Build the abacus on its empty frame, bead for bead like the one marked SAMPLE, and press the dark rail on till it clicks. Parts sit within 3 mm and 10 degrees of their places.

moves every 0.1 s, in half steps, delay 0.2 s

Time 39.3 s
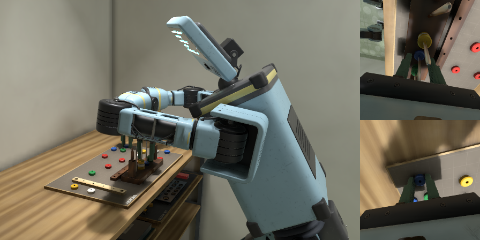C515 R449638629501600500594499466024e523580649 L475623568500600501406499535038e458564493

R527458440 L489396491
R532458430 L468414475e502454469
R533458427 L440446451e496472446
R533456427 L420478434
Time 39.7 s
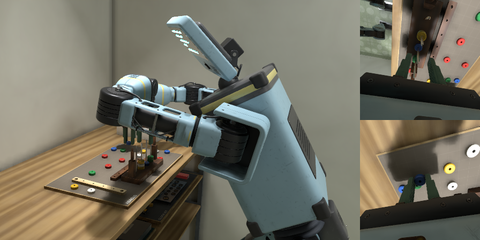C515 R454630618500600500594500466024e524575650 L472605566500600501406499535038e459554489

R531456426 L413504429
R531456429 L415524431
R531456429 L416534432498500501500
R533456427e484472482 L419542433e496520443
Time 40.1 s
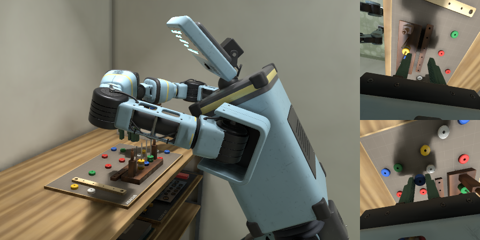C515 R462620600501600500594500466024e522571649 L452605550500600501406500535038e457556474

R534458426 L420546434
R533456427 L421550436
R533460427 L423554437
R533462427 L424558439
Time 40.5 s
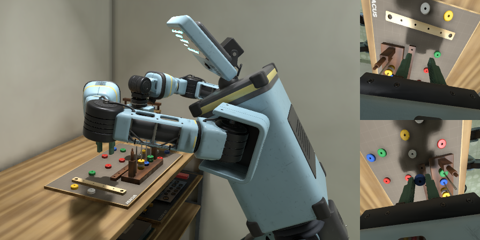C515 R469610585501600500594500465024e518566644 L435616535500600501406500535038e456562462

R533466427 L427562442
R529476436 L437560448e502526480
R521490451 L455554462e501520489
R515500469 L473538478e500514494
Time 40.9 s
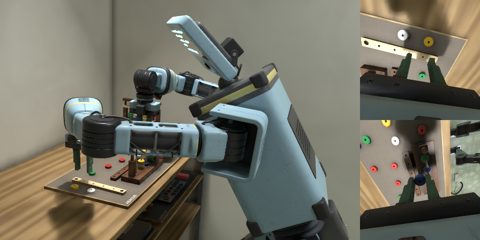C515 R475604572501600500594499465024e513562637 L422627525500600501406500535038e457569456

L488518492
hold
L501500502
hold
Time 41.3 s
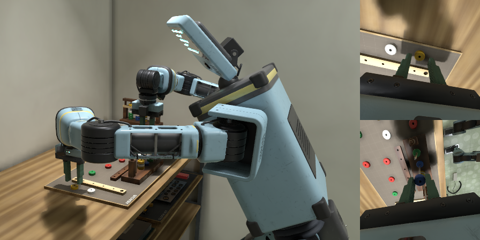C515 R477604568501600500594499466024e512561635 L418632522499600500406499535038e457571455

hold
R500506500
R500514500 L500500500
R498522501
R498532501
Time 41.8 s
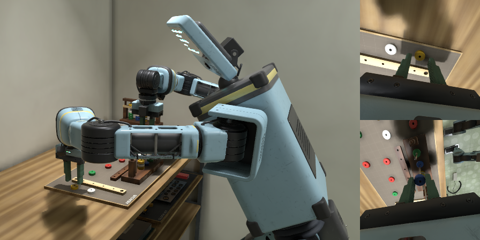C515 R477605568501600500594499466024e512562635 L418632522499600500406499535038e457571455

R500552500
R500572500e501534507
R498582501e500534503
R498578501
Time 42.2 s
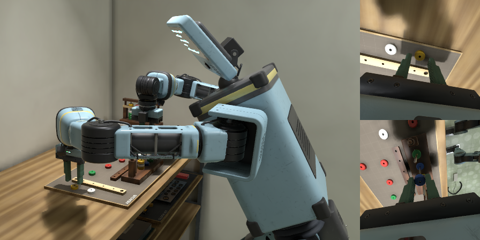C515 R477616568501600500594499466024e512568636 L418632522499600500406499535038e457571455

R500554500
R500530500
R499510498
hold
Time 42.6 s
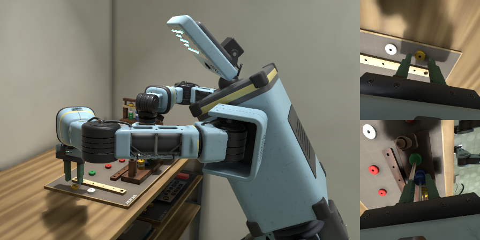C515 R477628568501600500594499466024e512574636 L418632522499600500406499535038e457571455

hold
R500500500500500500514
R500500500500500500513
hold
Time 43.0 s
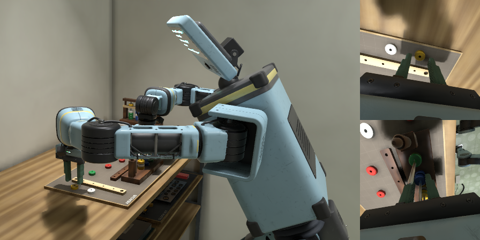C515 R477629568501600500594499466025e512574636 L418632522499600500406499535038e457571455

hold
R500494500
R500460500
R501424502
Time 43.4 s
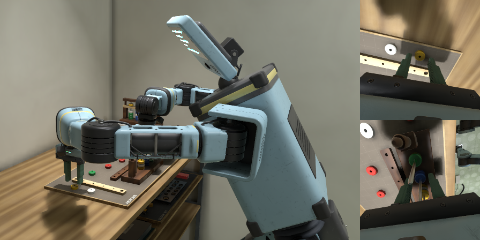C515 R477627568501600500594499466037e512574636 L418632522499600500406499535038e457571455

R500404506
R496404517
R486426549e520462523
R477460580e532478541
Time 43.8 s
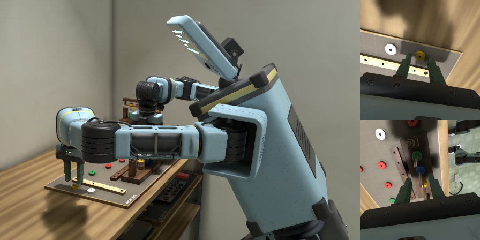C515 R476608570501600500594499466037e512565636 L418632522499600501406499535038e457571455

R471500596e537504550
R471530593e536520545
R475556585
R477570572
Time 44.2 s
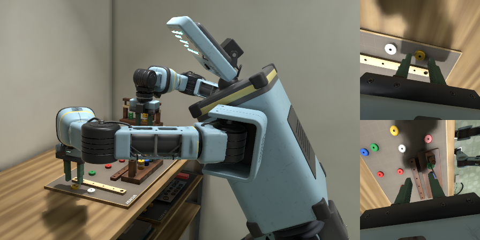C515 R471608588501600500594498465037e520565646 L418633522500600500406500535038e457571455

R484594558
R485592541
R492582525
R496564514e505526506
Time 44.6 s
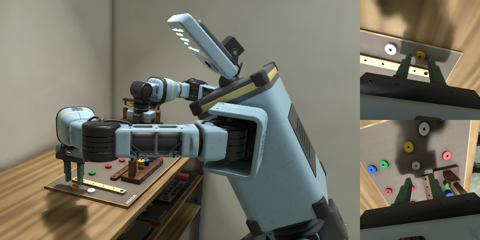C515 R467626600501600500594499466037e524574651 L418632522499600500406499535038e457571455

R498536504
hold
R499498498
hold
